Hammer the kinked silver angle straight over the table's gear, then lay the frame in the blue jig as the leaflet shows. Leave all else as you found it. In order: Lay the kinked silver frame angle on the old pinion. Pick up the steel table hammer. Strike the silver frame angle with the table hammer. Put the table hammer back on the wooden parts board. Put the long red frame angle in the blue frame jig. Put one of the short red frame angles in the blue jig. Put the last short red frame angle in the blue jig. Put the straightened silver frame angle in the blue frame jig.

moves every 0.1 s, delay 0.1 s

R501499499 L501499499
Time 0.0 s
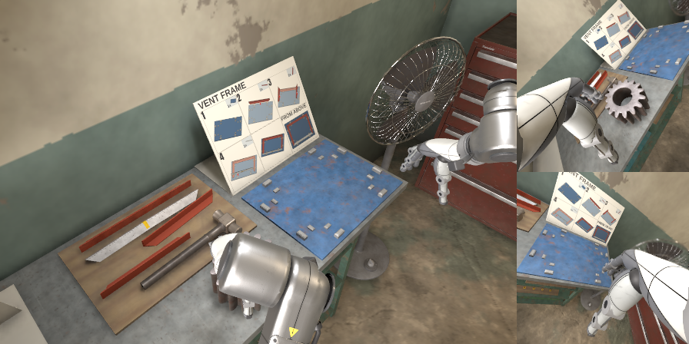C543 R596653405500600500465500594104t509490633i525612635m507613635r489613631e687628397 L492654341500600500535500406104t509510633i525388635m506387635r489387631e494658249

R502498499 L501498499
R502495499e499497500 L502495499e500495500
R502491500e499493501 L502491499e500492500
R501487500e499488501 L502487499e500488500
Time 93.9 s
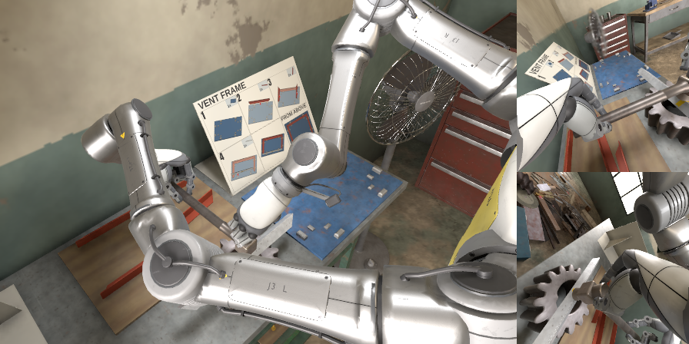C543 R494661373468591528434500425013t515530634i517571635m506547578r489544569e562566443 L455665407519597483434500425006t516465634i517435635m507452567r489453560e475622327

Rt504539483m500500497r500500497 Lt504461481
Rt505539483i508461481m500500497r500500497 Lt504461481
R501494500t504539483m500500497r500500497 Lt504461481
R500488501t504539483m500500497r500501497e503487497 Lt503461481
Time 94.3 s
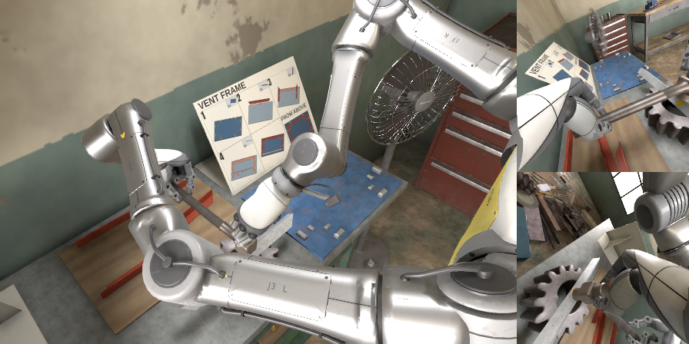C543 R494660372468591528434500425012t515530634i516571635m507547574r489544566e562566443 L455665407519597483434500425006t516465634i517435635m507452567r489453560e475622327

R498473503t504539482m500500497r500501497 L502498499t503461481
R495457505t504539482m500500497r500501497 L503498498t503461481
R487442511t504539482m500500497r500501498 Lt503461481
R477431521t504539483m500501497r500501498 L504498497t503461481
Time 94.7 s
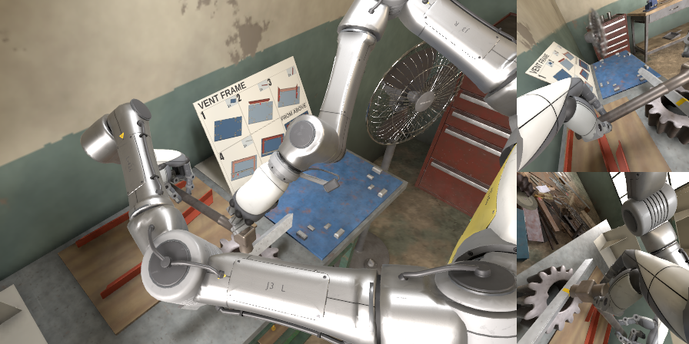C543 R491646375469591527434500425012t515530634i516571635m507547570r489545561e567551439 L455665407519597483434500425006t516465634i517435635m507452567r489453560e475622327

R466430531t504539483r500501499e527437465 Lt503461481
R456436540500501500500t504539483m500501499r500501499e519443449 Lt503461481
R450448545t504539482e504459439 L503498498t503461481
R447459548t504539483e488481440 Lt503461481
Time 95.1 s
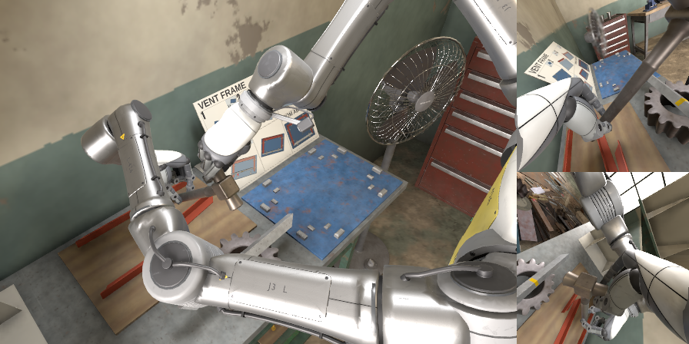C543 R477624387470592527434500425013t515530634i516571635m507548568r489546560e575532428 L455665407519597483434500425006t516465634i517435635m507452567r489453560e474623326

R456472541502501502500t504539483e481499455 Lt503461481
R470483530t504539482e481509475 Lt503461481
R485490518t504539482e487509489 Lt503461481
R496493508t503539482i508460480 Lt503461481
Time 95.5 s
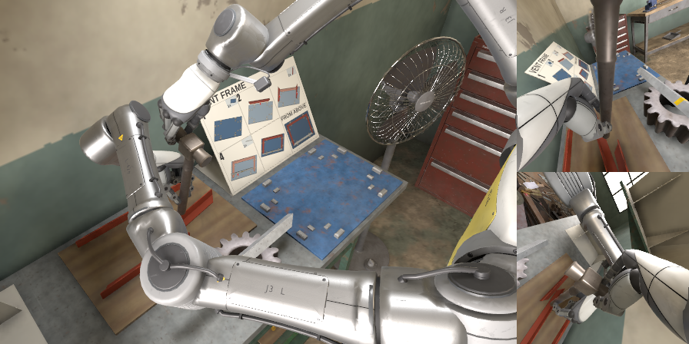C543 R460615402470591527434500425013t515530634i516571635m507548568r489546560e570528409 L454665406520597483434500425006t516465634i517435635m507452567r489453560e474623326

R502492501t503539482 Lt503461481
R504492498501500501500t503539482 Lt503461481
Rt503539482 Lt503461481
Rt503538484i507462482 Lt503461481
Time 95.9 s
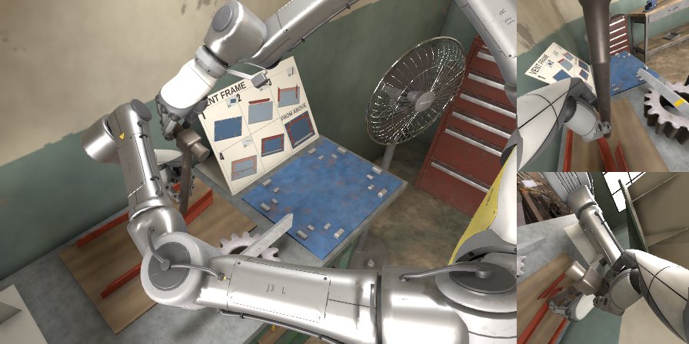C543 R459614402469591528434500425013t515530634i517571635m507548568r489546560e570528408 L455665406519597483434500425006t516465634i517435635m507452567r489453560e474622326

R501498501t501519494i503480494 Lt503461481
R502497501t500500499i500500501 Lt503461481
Rt500499500i500501500e497504504 Lt503461481
R504497499 Lt503461481
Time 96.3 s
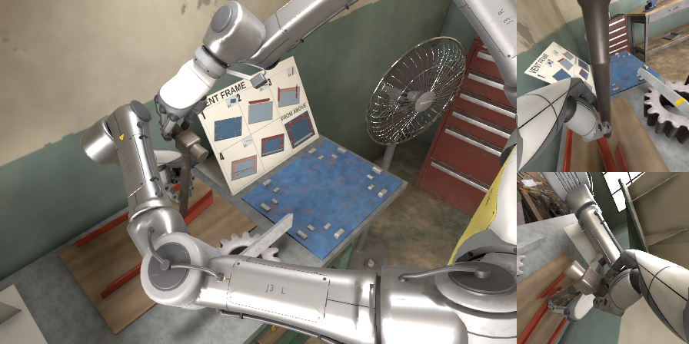C543 R459614403469591528434500425015t515529634i517573636m507548568r489546560e570529408 L455666406519597483434500425006t516465634i517435635m507452567r489453560e474623326

Rt500499500i500500499 Lt503461481
R503500500t500497500i500503500m500499504r500499503 Lt503461481
Rt499494500i500507500m500499506r500499506 Lt503461481
R502501500t499492500i500510500m500500506r500499506 Lt503461481
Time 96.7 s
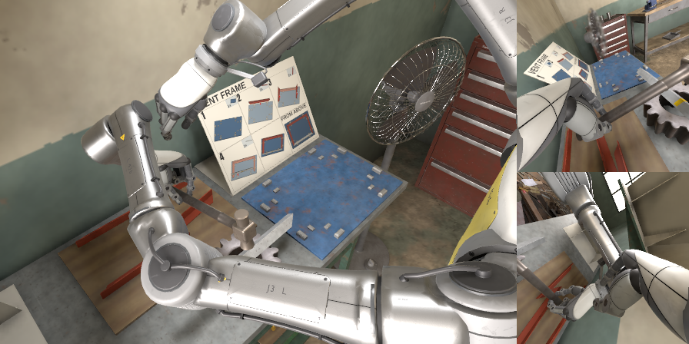C543 R459613403468591528434500425018t515527634i517574635m507548570r489546562e570529409 L456665406519597483434500425006t516465634i517435635m507452567r489453560e474623326

R516509488t499492500i500509500m500500507r500499506 Lt503461481
R540518467m500500506r500499505 Lt503461481
R559522450i500501500r500499504 Lt503461481
R565521445m500500502 Lt503461481
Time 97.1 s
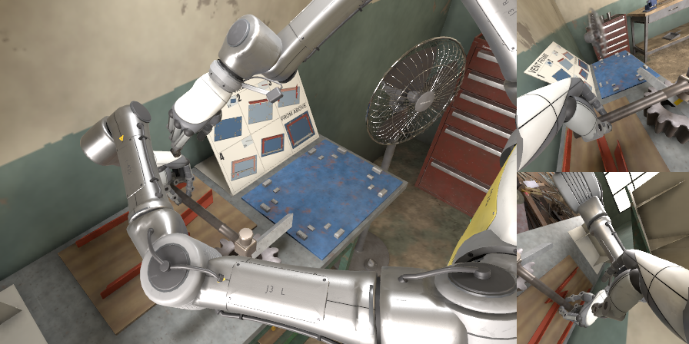C543 R473620391468591528433500425031t513518634i517584635m507547579r489544570e576528421 L455665406519597483434500425006t516465634i517435635m507452567r489453560e474623326

R559527450 Lt503461481
R549536456 Lt503461481
R533552470e473545523 Lt503461481
R517568485e465562523 Lt503461481
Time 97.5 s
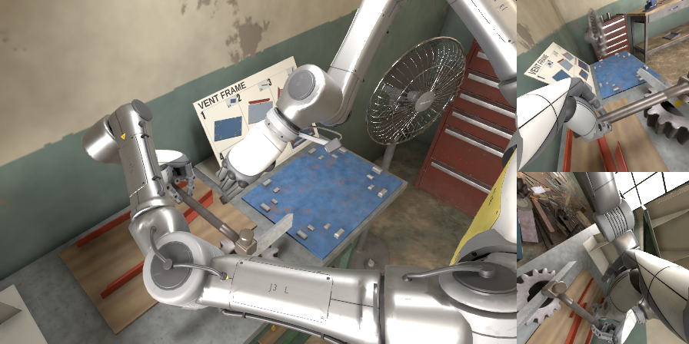C543 R492632374468590528434500425032t513518634i517583635m507547580r489544571e575535432 L455665406519597483434500425006t516465634i517435635m507452567r489453560e474623326

R506558495e471557518 Lt503461481
R503529499e486531509 L502499501t503461481
Lt503461481
Lt503461481
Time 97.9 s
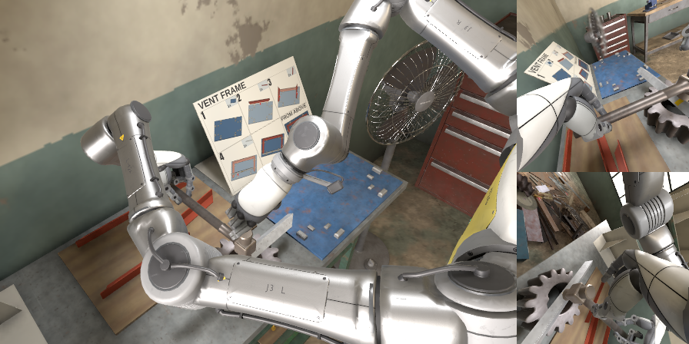C543 R494651372468591528434500425032t513518634i517583635m507547580r489544571e565554439 L455666407519597483434500425006t516465634i517435635m507452567r489453560e474623326

Lt503461481
Lt503461481
R500500501 Lt503461481
R500500501 Lt503461481
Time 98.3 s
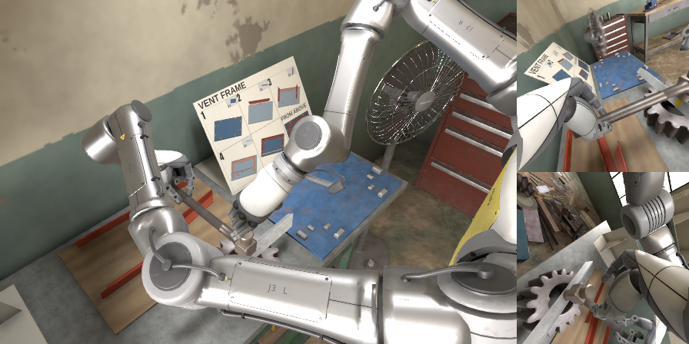C543 R494651371469591528434500425032t513518634i517583635m507547580r489544571e565554439 L455665406519597483434500425006t516465634i517435635m507452567r489453560e474623326

Lt503461481
R501499501 Lt503461481
Lt503461481
Lt503461481
R502501500t500502500i499498500 Lt503461481
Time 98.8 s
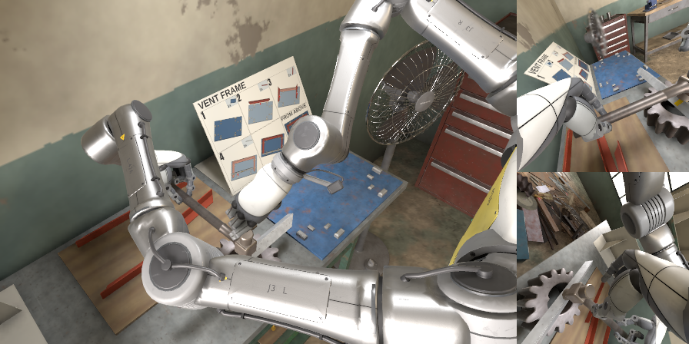C543 R494651372469591528434500425032t513518634i517583635m507547580r489544571e565555439 L455665406519597483434500425006t516465634i517435635m507452567r489453560e474623326

R501509500t501504500i500495500 Lt503461481
R501517500t501504500i500495500 Lt503461481
R501523500t501504500i500495500 Lt503461481
R502522500i500495500 Lt503461481
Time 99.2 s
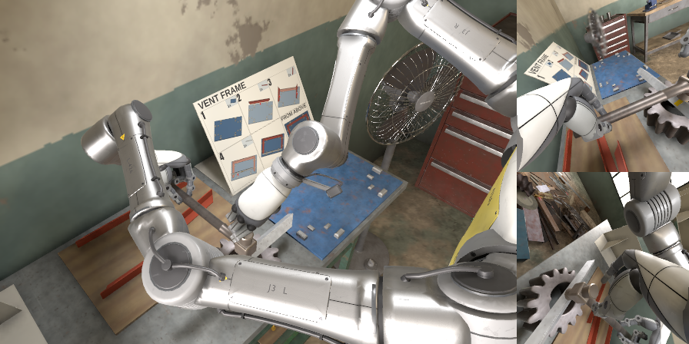C543 R494655372469591528434500425026t514521634i517579635m507547580r489544571e563559440 L455665406519597483434500425006t516465634i517435635m507452567r489453560e474623326

R502513500t501503500i500495500 Lt503461481
Rt501503500i500495500 Lt502461481
Rt501503500i500495500 Lt502461481
Rt501503500i500495500 Lt502461481
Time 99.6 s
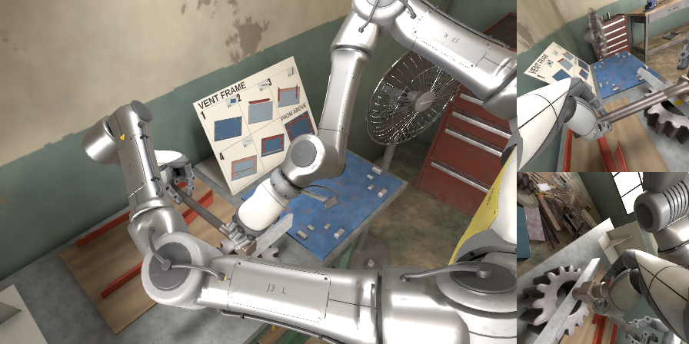C543 R494661372469591528434500425020t514525634i517574636m507547580r489544571e561565441 L455665406519597483434500425006t516465634i517435635m507452567r489453560e474623326

Rt501503501i499500500 Lt502461481
Rt501503500 Lt502461481
Rt500501500i500496499 Lt502461481
Rt501516496i503479494m500500498r500500498 Lt502461481
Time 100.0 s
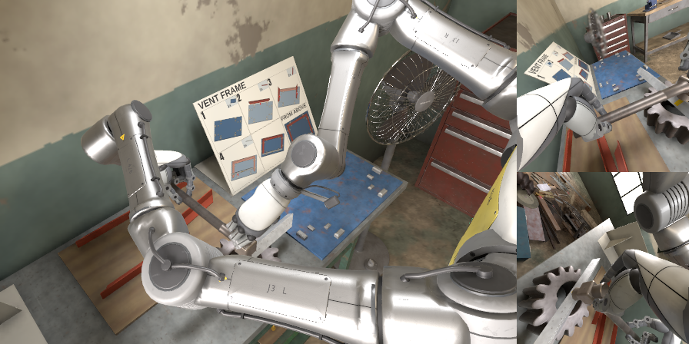C543 R494661372469591528434500425017t515527634i516573636m507547580r489544571e561565441 L455665406519597483434500425006t516465634i517435635m507452567r489453560e474623326

Rt503530489i506465486m500500496r500500497 Lt502461481
Rt504540483i508459480r500500497 Lt502461481
R502499500t504539483m500500497r500500497 Lt502461481
R502497500t504539483m500500497r500500497 Lt502461481
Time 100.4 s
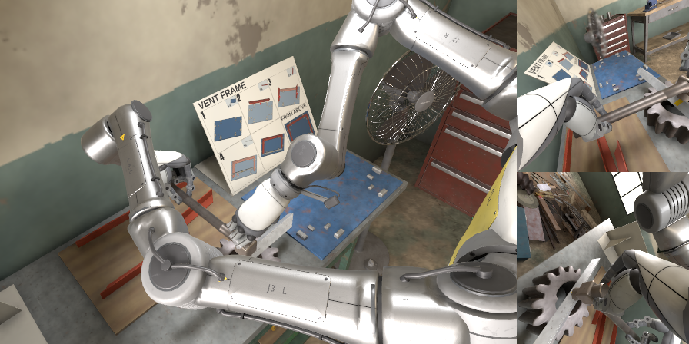C543 R493661372469591528434500425013t515529634i517570635m507548577r489544568e561565441 L455665406519597483434500425006t516465634i517435635m507452567r489453560e474623326

R501492501t504539483i508459479m500500497r500500497 Lt502461481
R500482502t504539483m500500497r500501497e506483497 Lt502461481
R497465504t504539483m500500497r500501497e512467493 Lt502461481
R493449509t504539483m500500497r500501497e520452490 L504496499t502461481
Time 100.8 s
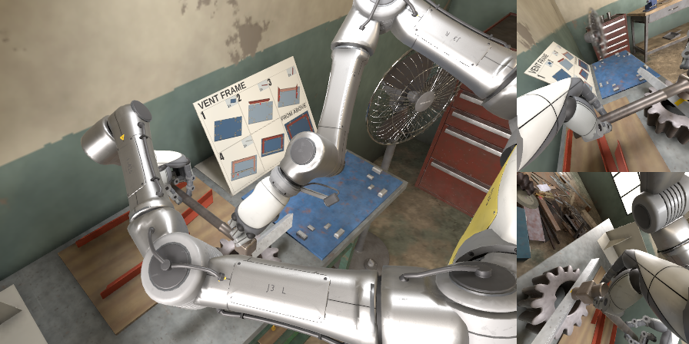C543 R493659372469591528434500425013t515530634i517570635m507548573r489544564e562563441 L455666407519597483434500425006t516465634i517435635m507452567r489453560e474623326

R484433517t504539483m500500497e527442484 Lt502461481
R473426527t504539483m500501497r500501498e530438474 L505497499t502461481
R462430537t504539483e524442461 Lt502461481
R454440543t504539483r500501499e512453447 Lt502461481
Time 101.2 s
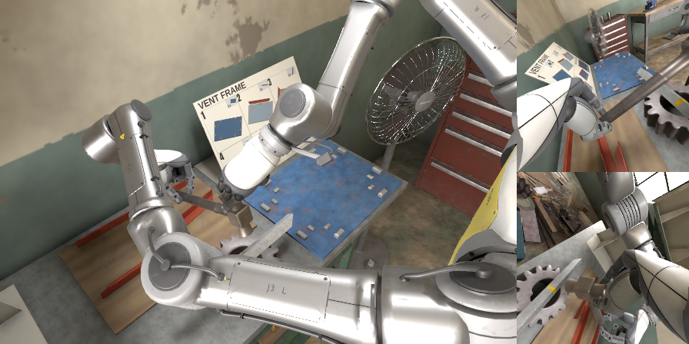C543 R484632380469591527434500425013t515530634i517570635m507548568r489546561e575534431 L455665406519597483434500425006t516465634i517435635m507452567r489453560e474623326

R449454547t504539483e495471441 Lt502461481
R450465546t504539483e483491447 Lt502461481
R463477536t504539483e480505466 Lt502461481
R478486523t504539483e483510483 Lt502461481
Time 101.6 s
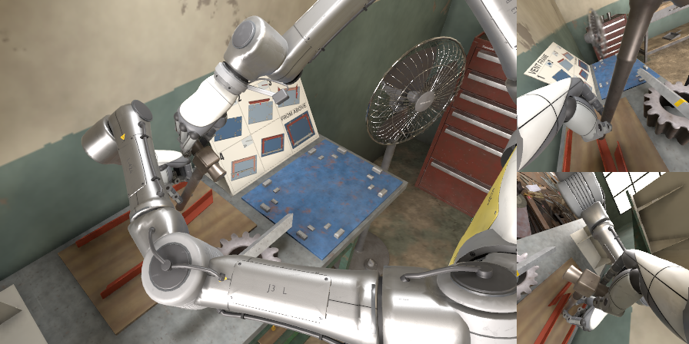C543 R464616398470591527434500425014t515529634i517570635m507549568r489546560e571528411 L455665406520597483434500425006t516465634i517435635m507452567r489453560e474623326

R492492511t504539483e490507493 Lt502461481
Rt504539483e494504497 Lt502461481
Rt504539483 Lt502461481
R503495500t504539483 L503499498t502461481
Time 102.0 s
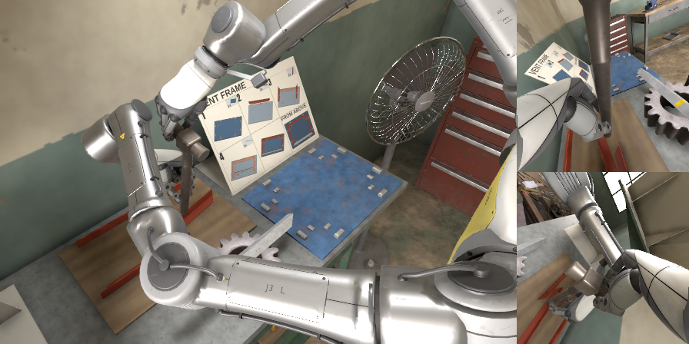C543 R460615402469591527434500425014t515529634i517570635m507549568r489546560e570529409 L455665407519597483434500425006t516465634i517435635m507452567r489453560e474623326

R502498501t502529490i505470488 Lt502461481
Rt500509498i501491498 Lt502461481
R502497501t500499500i500501500 Lt502461481
Lt502461481
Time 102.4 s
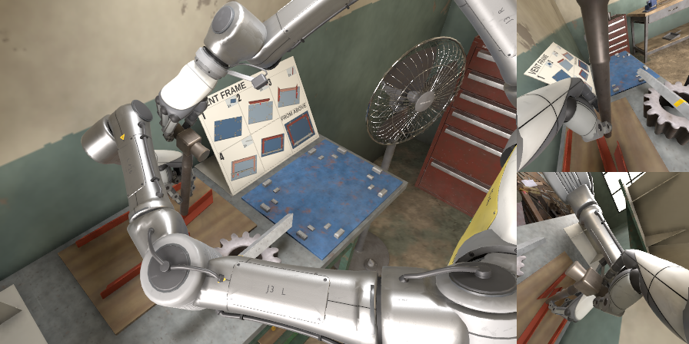C543 R459615402469591528434500425015t515529634i517570636m507549568r489546560e570529410 L455665406519597483434500425006t516465634i517435635m507452567r489453560e474623326

R504498499i500501500 Lt502461481
R504500499t500500499 Lt502461481
Rt500497500i500503500m500499504r500498504 Lt502461481
Rt499495500i500507500m500499506r500497507 Lt502461481
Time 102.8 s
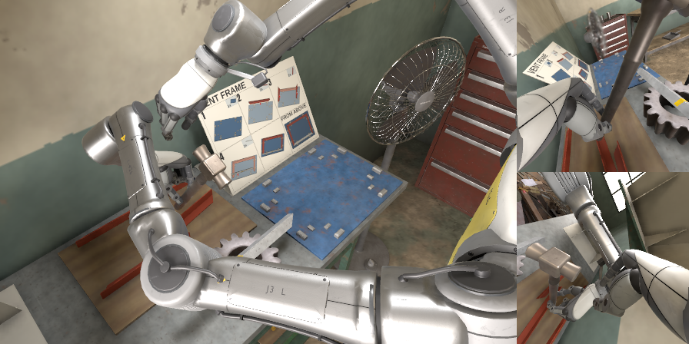C543 R459614403468591528434500425017t515528634i517572636m507549568r489546560e570528409 L456665406519597483434500425006t516465634i517435635m507452567r489453560e474623325

R507503495t499493501i500509500m500500506r500497507 Lt502461481
R527513478t499492500i500509500m500500507r500499506 Lt502461481
R549521458t499495500m500499506r500500504 Lt502461481
R562523448 Lt502461481
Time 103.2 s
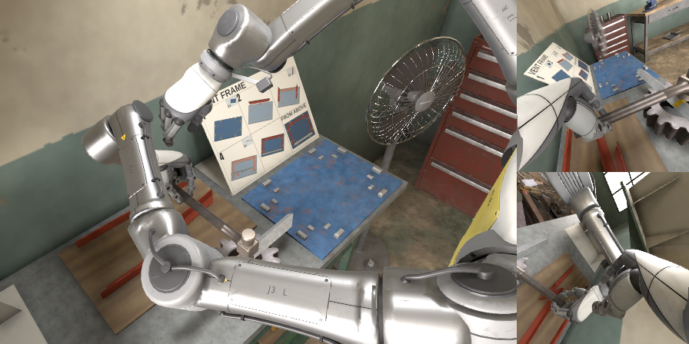C543 R466618396469591528434500425030t513519634i517582636m507547577r489543569e575527418 L455665406519597483434500425006t516465634i517435635m507452567r489453560e474623326

R563524448 Lt502461481
R554532454r500500501 Lt502461481
R541543462 Lt502461481
R524560477e468555523 Lt502461481
